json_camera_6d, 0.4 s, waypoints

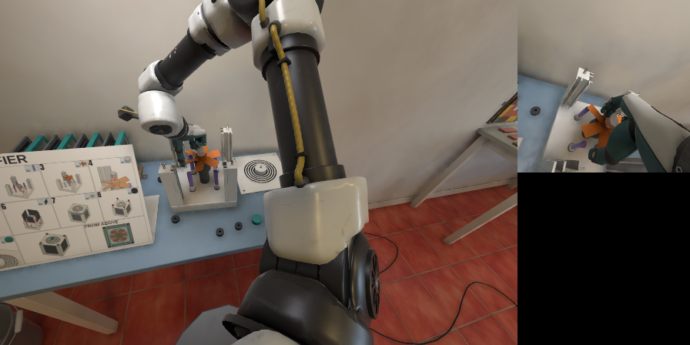R -220 -59 631, -9 70 71, 19 -68 70, 68, tips 15 5 124, 24 89 126, 9 87 125, -10 40 66, -21 39 60. Base. Head -64 42. Camera 610, 9 -71 -70
{"arm": {"position": [-0.220, -0.059, 0.631], "rotation": [-0.977, -0.198, 0.077, 0.194, -0.683, 0.704], "gripper": 0.068, "thumb": [0.015, 0.005, 0.124], "index": [0.024, 0.089, 0.126], "middle": [0.009, 0.087, 0.125], "ring": [-0.010, 0.040, 0.066], "little": [-0.021, 0.039, 0.060]}, "base": [0.000, 0.000, 0.000], "head": [-1.115, 0.734]}

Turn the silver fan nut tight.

{"arm": {"position": [-0.183, -0.053, 0.632], "rotation": [-0.976, -0.202, 0.078, 0.197, -0.677, 0.709], "gripper": 0.071, "thumb": [0.014, 0.004, 0.124], "index": [0.024, 0.089, 0.126], "middle": [0.007, 0.091, 0.125], "ring": [-0.010, 0.040, 0.066], "little": [-0.021, 0.039, 0.060]}, "base": [0.000, -0.001, -0.002], "head": [-1.113, 0.733]}
